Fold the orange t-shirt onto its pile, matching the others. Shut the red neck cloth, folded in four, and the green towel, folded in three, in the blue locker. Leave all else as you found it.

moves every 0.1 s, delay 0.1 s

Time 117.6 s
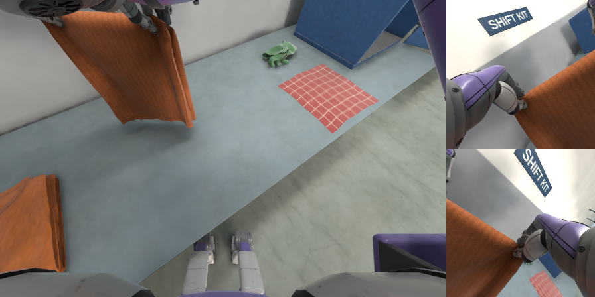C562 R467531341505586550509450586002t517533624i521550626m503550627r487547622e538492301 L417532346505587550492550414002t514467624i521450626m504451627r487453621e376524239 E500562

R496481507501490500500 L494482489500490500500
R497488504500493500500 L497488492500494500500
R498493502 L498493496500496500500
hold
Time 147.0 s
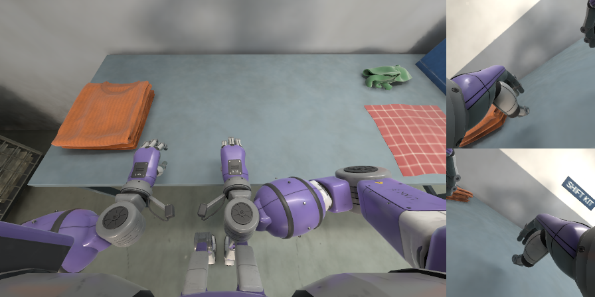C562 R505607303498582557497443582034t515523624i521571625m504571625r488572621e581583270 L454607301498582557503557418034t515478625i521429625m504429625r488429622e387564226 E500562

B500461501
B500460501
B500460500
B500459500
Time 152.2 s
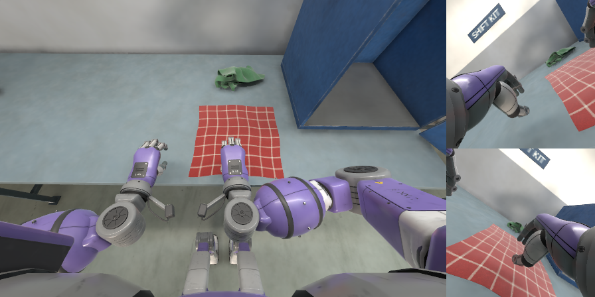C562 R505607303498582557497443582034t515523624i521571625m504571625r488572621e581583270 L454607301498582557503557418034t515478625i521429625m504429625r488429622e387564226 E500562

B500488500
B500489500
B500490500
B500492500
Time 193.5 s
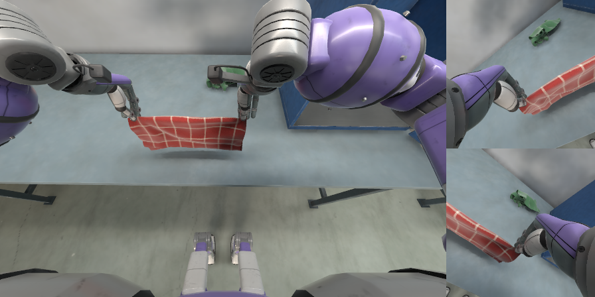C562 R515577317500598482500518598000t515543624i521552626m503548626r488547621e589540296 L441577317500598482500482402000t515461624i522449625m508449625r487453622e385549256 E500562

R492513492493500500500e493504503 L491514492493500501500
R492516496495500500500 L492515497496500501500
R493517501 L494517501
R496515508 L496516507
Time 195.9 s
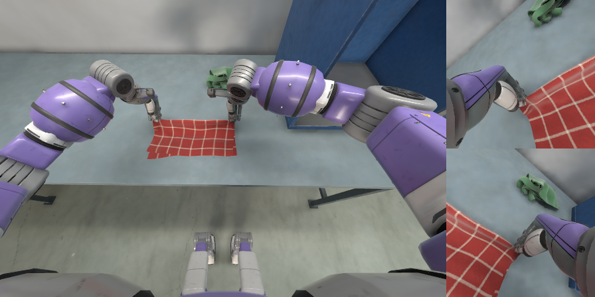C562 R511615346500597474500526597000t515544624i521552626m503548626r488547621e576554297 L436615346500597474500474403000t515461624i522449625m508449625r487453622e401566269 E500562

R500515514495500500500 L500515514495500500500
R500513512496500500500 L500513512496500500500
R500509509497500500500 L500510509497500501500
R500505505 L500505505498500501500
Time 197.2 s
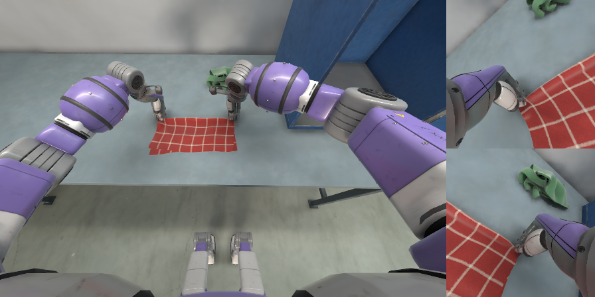C562 R511623354500595470500530595000t515544624i522553626m503549626r487550622e569556298 L437623354500595470500470405000t515461624i522448625m508448625r487450622e408568276 E500562

R500500507515500500500t500474500i499520498m501520499r501514499 L500500506515499500500t500522502i499479500m497481500r502491499
R500500506515500500500t500483501i499513500m501511500r502505498 L500500506515500500500t500514501i499489499m499490500r502494498
R500500506516500500500t500495501i500503500m501504500e508504496 L500500506516500500500t500504500i499496500m500498500
R500500507515500500500 L500500507515500500500
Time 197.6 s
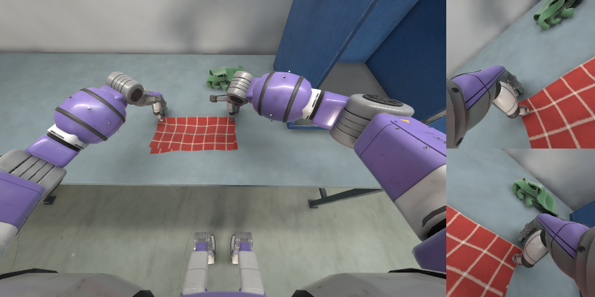C562 R511623358500600491500509600036t515521624i521573625m504572625r487572622e573558296 L437623358500600491501491400036t515479624i521427625m504427625r488432622e404569269 E500562

R499498509512500501500m500499500 L500499509512500499500i500501500m500501500
R500496510509500500500 L500496511509500500500
R500493511507500500500 L500492511507500500500
R500489510504500500500 L500489509505500500500
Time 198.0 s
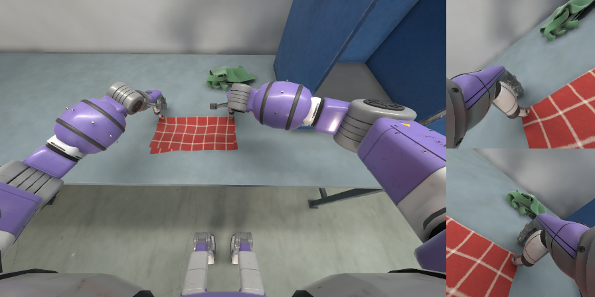C562 R511622362500600509500491600036t515521625i521572625m504572625r488573621e575559295 L436622362500600510501510400035t515478624i521428625m504428625r488428621e403572265 E500562

R500486506 L500487505501500500500
R500487502498500500500 L500486502497500500500
R500487500496500500500 L500485501496500500500
R500485500495500500500 L500485500496500500500
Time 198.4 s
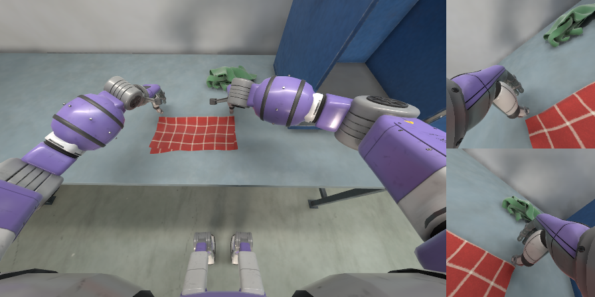C562 R511617365500599512500488599036t515521625i521572625m504572625r488573621e575557296 L436616365500599512501512401035t515478624i521428625m504428625r488428621e403570267 E500562

R500484500496500500500 L500485500496500500500
R500483500496500500500e501487505 L500484499496500500500
R501482499496500500500 L500482499496500500500
R501482499496500500500 L500482499496500500500
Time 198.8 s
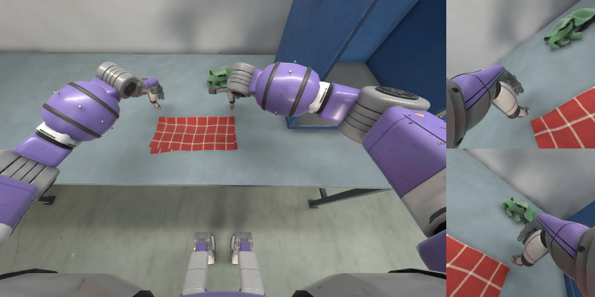C562 R511610365500600505500495600036t515521625i521572625m504572625r488573621e575553298 L437610364500600506501506400035t515478624i521428625m504428625r488428621e403567270 E500562

R500485498496500500500 L500485498496500500500
R499489499 L500489498497500500500
R500494499499500500500 L500494499
L500498500
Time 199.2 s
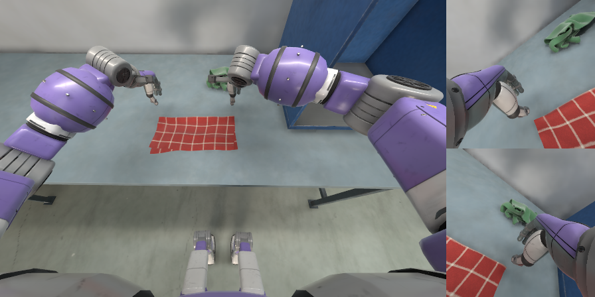C562 R511603364500600501500499600036t515521625i521572625m504572625r488573621e576549299 L437603364500600501501501400035t515478624i521428625m504428625r488428621e402564272 E500562

R500500500
hold
hold
B500502497
B499506492
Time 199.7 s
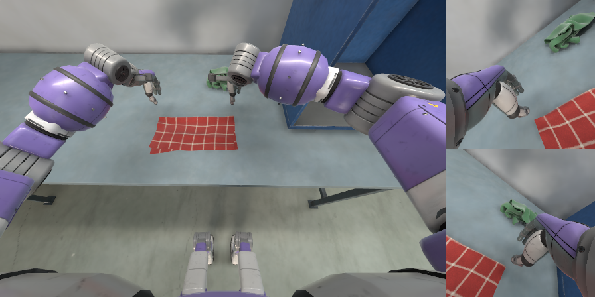C562 R511603364500600500500500600036t515521625i521572625m504572625r488573621e576549299 L437603363500600501501501400035t515478624i521428625m504428625r488428621e402564272 E500562

B498510487
B497514481
B497518476
B496522471
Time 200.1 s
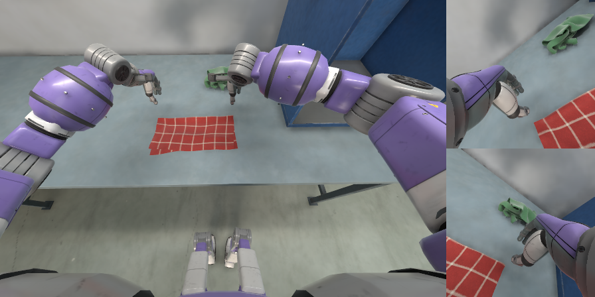C562 R511603364499600500500500600036t515521625i521572625m504572625r488573621e576549299 L436603364500600501501501400035t515478624i521428625m504428625r488428621e402564272 E500562

B496525467
B495529462
B495531459
B495533456
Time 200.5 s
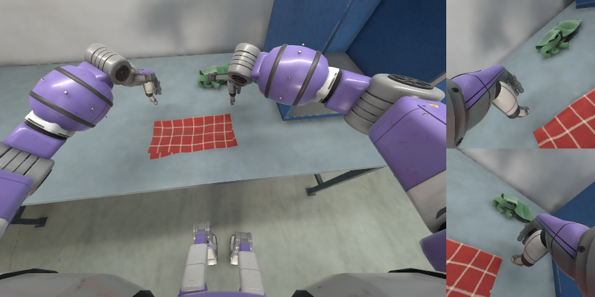C562 R511603364499600500500500600036t515521625i521572625m504572625r488573621e576549299 L436603364500600500501500400035t515478624i521428625m504428625r488428621e402564272 E500562

B495536453
B495537451
B494538450
B494538449
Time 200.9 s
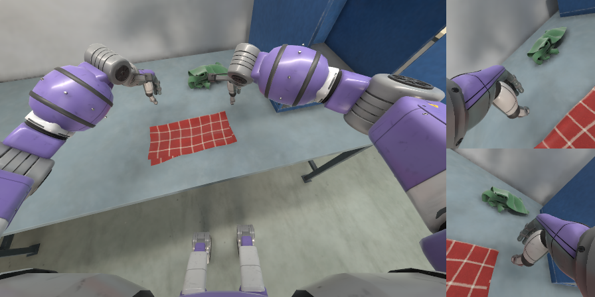C562 R511603364499600500500500600036t515521625i521572625m504572625r488573621e576549299 L437603364500600500501500400035t515478624i521428625m504428625r488428621e402564272 E500562

B494538450
B495538450
B495537451
B495536453
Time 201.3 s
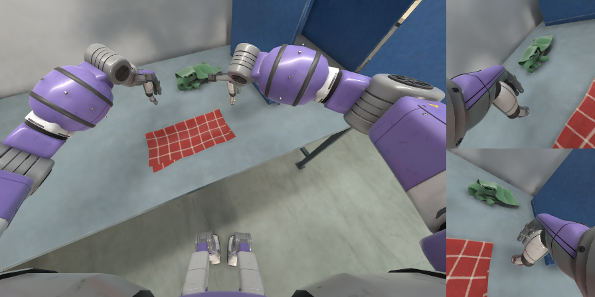C562 R511603364499600500500500600036t515521625i521572625m504572625r488573621e576549299 L437603364500600501501500400035t515478624i521428625m504428625r488428621e402564272 E500562

B494535454
B495531458
B495529462
B496526465
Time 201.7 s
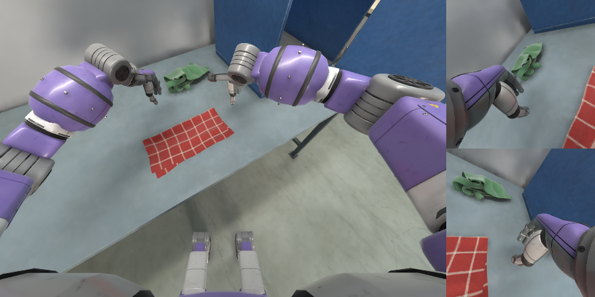C562 R511603364500600500500500600036t515521625i521572625m504572625r488573621e576549299 L437603364500600501501501400035t515478624i521428625m504428625r488428621e403564273 E500562

B496523470
B497519475
B497515480
B498511484
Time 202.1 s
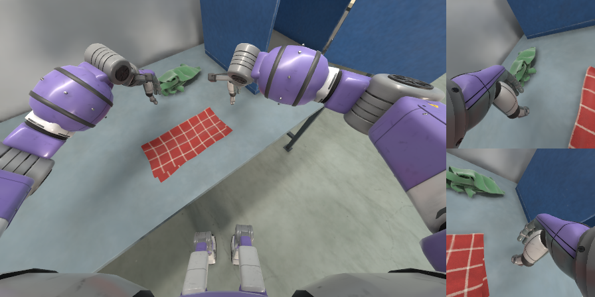C562 R511603364500600500500500600036t515521625i521572625m504572625r488573621e576549299 L437603364500600500501500400035t515478624i521428625m504428625r488428621e403564272 E500562

B499507490
hold
hold
hold
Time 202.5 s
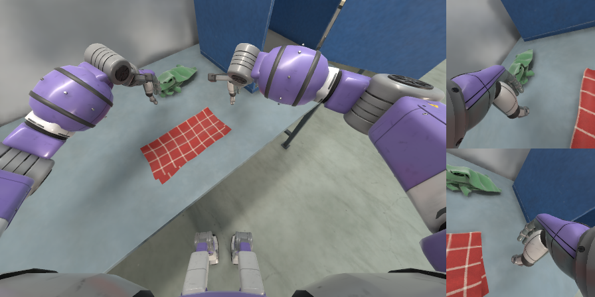C562 R511603364500600500500500600036t515521625i521572625m504572625r488573621e576549299 L437603364500600501501501400035t515478624i521428625m504428625r488428621e403564272 E500562

hold
hold
R496500493500502500500t500502499i500498500m500498500r500498500 L501500499500503500500t500498500i500501500m500502500r500502500
R492500485500504500500t500505499i500499500m500499500 L504500497500507500500t500497500m500501500
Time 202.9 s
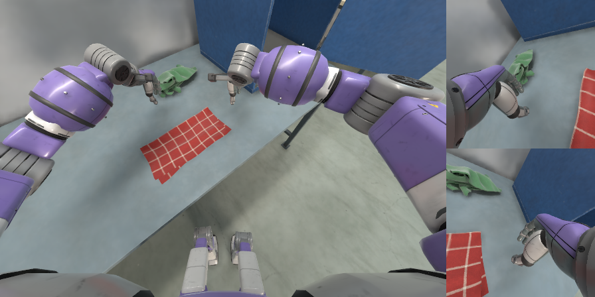C562 R511603364500600500500500600036t515521625i521572625m504572625r488573621e576549299 L437603364500600501501501400035t515478624i521428625m504428625r488428621e402564272 E500562

R487501477500505500500t500510498i500496499m500498499 L506500495500511500500t501489498i500505499m500503499
R483501471500507500500t500502500i500499500m499500500 L507501494500515500500t500499500i501500500m500501500
R482502470500508500500t500506499i500496500m500498500 L508502493500516500500t500493499i500504500m500503500
R482502470499508499500t500495501i500501501m500500501e485506502 L508502492500516500500t499505501i500499501m500500501
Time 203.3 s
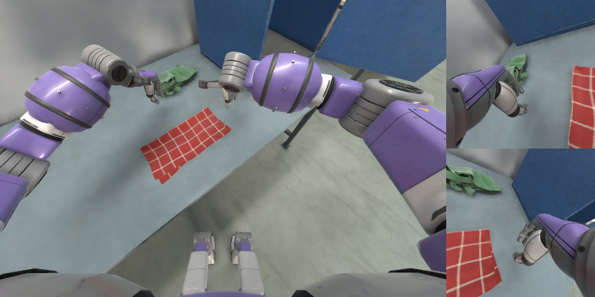C562 R506603355499600501508499600026t515528623i521569625m504570624r488571621e574552299 L439603362500600501485501401026t516471623i521431624m504430625r488430621e401563271 E500562

R483502472499508499500e484505502 L508502492500516500500
R482503472500508500500e482508501 L509503491500516500500m500499500
R483504473500508500500e481510500 L509504490499516500500
R484504474499508499500e480510500 L509504490499515500500
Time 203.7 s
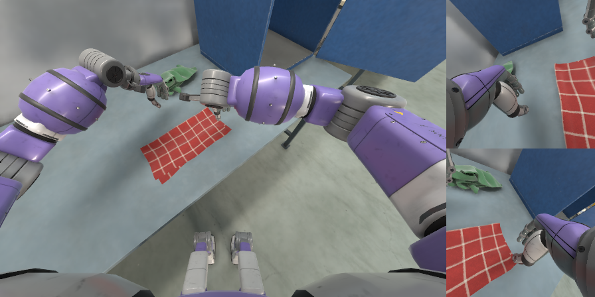C562 R498604342499600501520500598030t515524624i521570626m504570625r488571621e567556299 L443604358500600501462501408030t515476624i521431625m504430626r488430621e399563270 E500562

R484504475499508499500e479510499 L509504490500516499500
R484505476500508500500e479510498 L509505489500516499500
R484505477500508500500 L510505488500515500500
R483506477500509500500 L511506487500515500500
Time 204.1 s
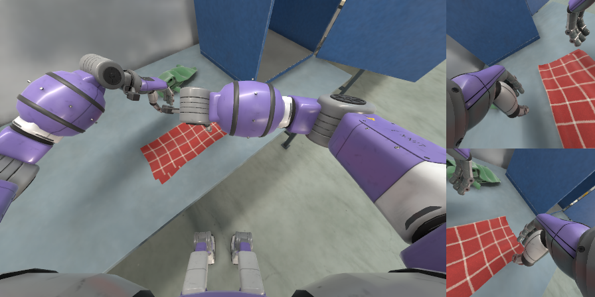C562 R491606331500600500532500595031t515524624i521570626m504570625r488571621e559560299 L447606354500600500441500420031t515476624i521430625m504430625r488430621e398562269 E500562

R481508478500509500500 L511508484500516500500
R478511480499510499500 L512511481499516500500
R478513483500510499500e469509493 L512514480499515500500
R479516484500510500500e471504494 L510517482500515500500
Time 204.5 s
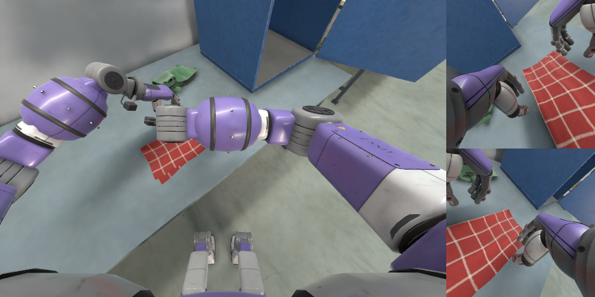C562 R483610322500600500545500589031t515524624i521570626m504570625r488571621e547565296 L451610347500600500423500436031t515476624i521430625m504430625r488430621e398563267 E500562

R486519490500508500500e480504494 L506519488500514500500
R492522495500507500500e487508492 L504521493499512499500
R497523498e493509493 L503523496
R499519500 L501519499500502500500
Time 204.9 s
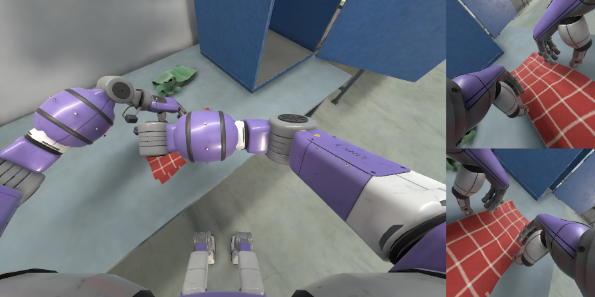C562 R476618317500600500556500583031t515524624i521570626m504570625r488571621e537568293 L455618341500600500412500453031t515476624i521430625m504430625r488430621e399566267 E500562

R500512500 L500512500
hold
hold
hold
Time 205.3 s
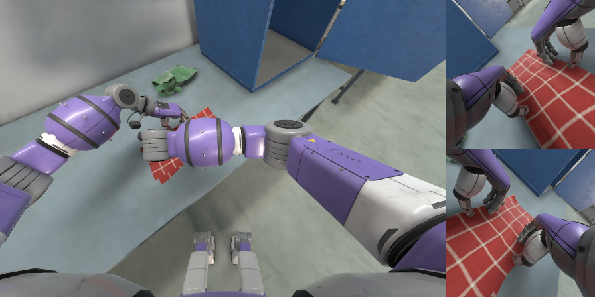C562 R476623317500600500557500582031t515524624i521570626m504570625r488571621e536570291 L455623341500600500411500455031t515476624i521430625m504430625r488430621e401568266 E500562

R498502499500503500500 L503502502500502500500
R496504499500506500500 L506503503500504500500
R496503499 L505502502500504500500
R498501499500502500500
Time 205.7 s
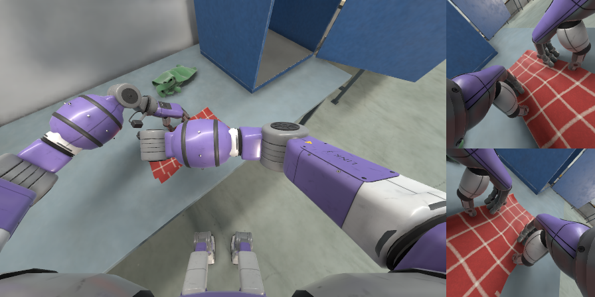C562 R475624316500600500561500579031t515524624i521570626m504570625r488571621e534571290 L457624341500600500409500458031t515476624i521430625m504430625r488430621e402568268 E500562

R500500500 L500500500
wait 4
R500500501
hold
hold
